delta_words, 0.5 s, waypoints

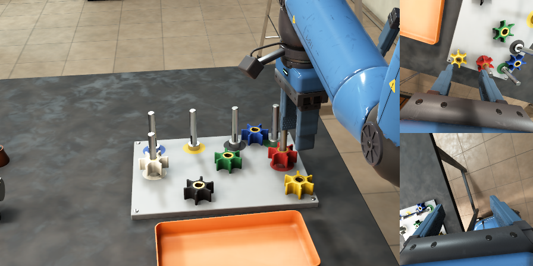R 355 400 902, -18 94 29, 98 20 -5, 94. L 142 459 759, 0 100 1, -23 -1 97, 54. Camera 571, -1 52 86, 100 3 0

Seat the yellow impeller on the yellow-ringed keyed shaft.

R right 0 L right 5 down 64 near 21 ccw 13
